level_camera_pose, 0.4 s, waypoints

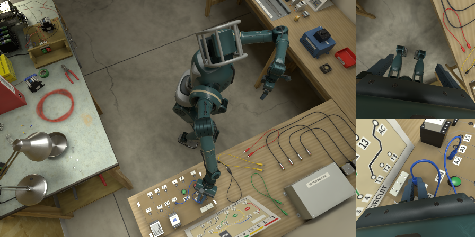R 134 1458 135, -28 75 -60, -91 -1 42, 11. L 515 1283 739, 0 100 0, -34 0 -94, 110. Base. Camera 1532, 1 92 40, 100 -1 0
R534865284472575440409499542011 L629821435500600500466500406110 B500500500

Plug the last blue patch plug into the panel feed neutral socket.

R534867284472575440409500542000
